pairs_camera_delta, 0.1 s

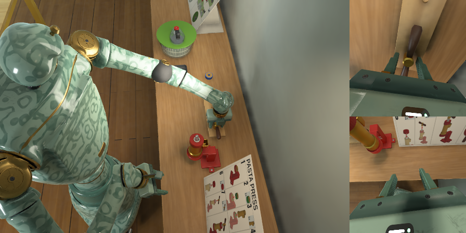R -48 257 1041, 56 31 77, 24 83 -51, 60. L 203 43 1333, 0 52 86, 100 -8 5, 46. Camera 1198, -1 -52 -85

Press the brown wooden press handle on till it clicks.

R: position x=+0 y=+0 z=+0 | L: position x=+0 y=+1 z=+1 rotation rx=+0.1 ry=+0.2 rz=-0.1
